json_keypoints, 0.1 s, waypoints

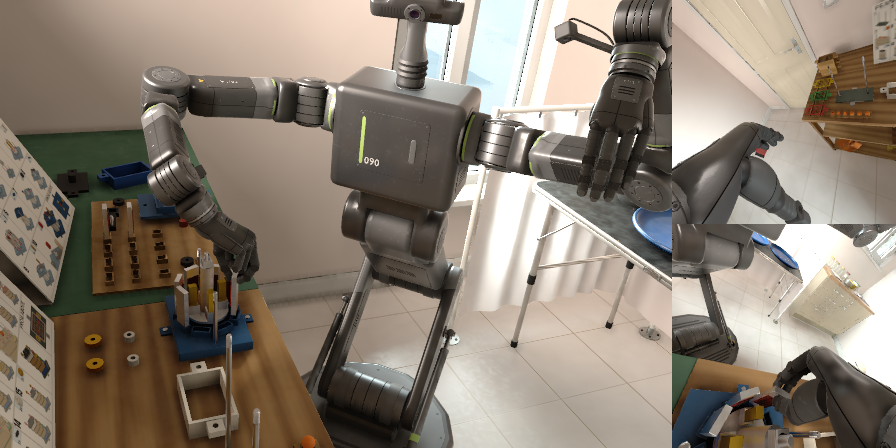R 438 -167 128, 0 2 -100, -36 93 2, 5, tips 15 36 124, 24 55 126, 6 56 125, -10 43 56, -22 42 51. L 421 397 477, 0 0 -100, -100 0 0, 96, tips 15 12 123, 21 -106 124, 4 -106 125, -13 -107 122, -28 -104 102. Base. Camera 1345 381 816, -82 -32 -47, -40 91 8
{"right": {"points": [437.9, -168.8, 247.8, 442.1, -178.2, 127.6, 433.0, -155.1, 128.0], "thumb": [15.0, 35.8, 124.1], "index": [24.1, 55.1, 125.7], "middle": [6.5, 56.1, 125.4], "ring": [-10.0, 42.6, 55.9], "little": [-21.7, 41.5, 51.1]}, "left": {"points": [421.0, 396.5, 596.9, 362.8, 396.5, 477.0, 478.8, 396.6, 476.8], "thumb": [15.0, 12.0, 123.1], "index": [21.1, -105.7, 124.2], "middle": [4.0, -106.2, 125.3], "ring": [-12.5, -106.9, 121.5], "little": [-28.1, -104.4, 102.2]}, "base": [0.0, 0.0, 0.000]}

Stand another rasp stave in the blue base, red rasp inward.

{"right": {"points": [436.0, -169.5, 244.4, 440.5, -176.1, 124.2, 434.0, -157.2, 124.6], "thumb": [16.9, 52.7, 117.8], "index": [22.1, 46.2, 122.1], "middle": [5.7, 48.6, 121.1], "ring": [-9.6, 41.4, 56.6], "little": [-21.0, 40.7, 51.9]}, "left": {"points": [420.0, 396.7, 596.7, 361.9, 396.5, 476.7, 477.9, 396.5, 476.7]}, "base": [-0.1, 0.0, 0.000]}
